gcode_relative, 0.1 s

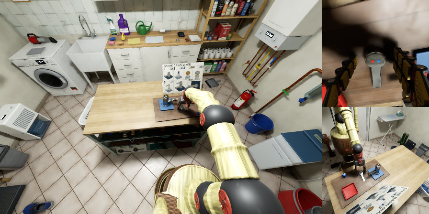R 676 114 895, 20 3 -98, -17 99 0, 70. Camera 50 206 1739, 57 11 -81, 19 -98 0

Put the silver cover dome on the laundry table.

G91 G1 X-0.5 Y0.6 Z8.7 A0.0 B-0.3 C0.5 S70.5
